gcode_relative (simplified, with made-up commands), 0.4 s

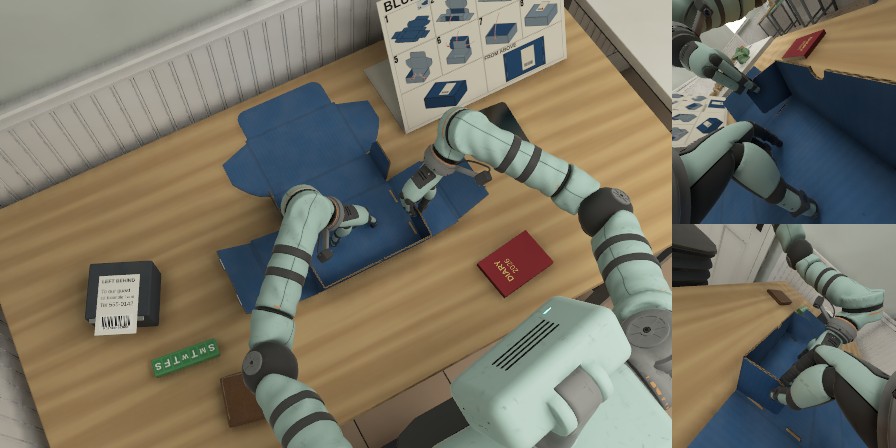R 530 -123 72, -14 1 -99, 2 100 0, 0, tips 14 35 104, 14 45 105, 5 38 53. L 568 -3 14, 0 4 -100, 2 100 4, 53, tips 13 5 105, 12 -85 104, 5 -37 63. Base. Camera 80 271 1323, 37 -18 -91, -47 -88 -2

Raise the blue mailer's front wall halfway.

T1 G91 G1 X12.5 Y0.2 Z-10.2 A-0.1 B2.3 C-0.4 S0.0
T2 G91 G1 X0.3 Y-0.1 Z-0.2 A0.0 B0.0 C0.0 S50.4
T2 M100 (index) 0.6 2.2 1.2
